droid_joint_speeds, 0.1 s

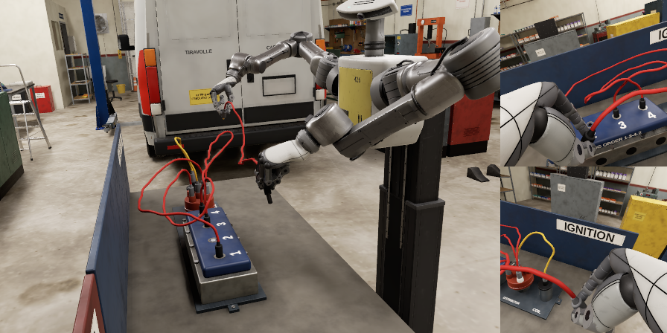R joints 98 117 -102 139 89 -34 54, 486 -370 331, 1 43 -90, 100 0 0, 4, tips 16 36 134, 18 64 136, 7 49 67, -11 47 60. L joints 80 96 -111 143 5 -39 122, 513 266 236, 18 -34 -92, -98 -8 -17, 4, tips 16 -36 134, 17 -63 135, 7 -49 67, -11 -47 60. Torso joints 829. Base. Camera 809 1254 604, -24 -93 -29, -96 26 -5

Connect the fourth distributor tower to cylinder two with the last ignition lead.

[0.17, -0.44, 0.18, -0.64, 1.18, 0.02, -0.63, 1.00, 0.000, 0.000, 0.000, 0.000, 0.000, 0.000, 0.000, 0.000, 0.000, 0.000, 0.000, 0.000, -0.23, 0.08, 0.28, -0.07, -0.34, 0.11, 0.80, 1.00, -0.010, 0.060, 0.040, -0.015, -0.055, 0.040, 0.000, 0.000, 0.000, 0.000, 0.000, 0.000, 0.000, 0.000, 0.000, 0.00]
